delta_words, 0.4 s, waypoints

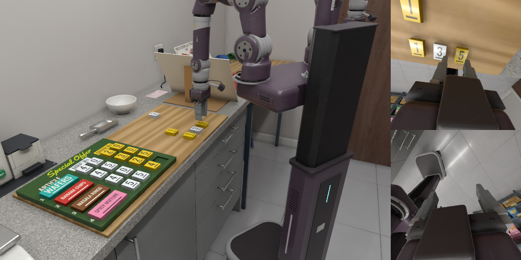R 700 270 1394, 0 100 0, 85 0 53, 94. L 16 511 1180, 0 100 -1, 45 1 89, 40. Base. Camera 1493, -1 44 90, 100 2 0

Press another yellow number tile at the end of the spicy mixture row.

R right 0 tipaway 0 L right 6 down 7 away 12 tipaway 1 B500500500
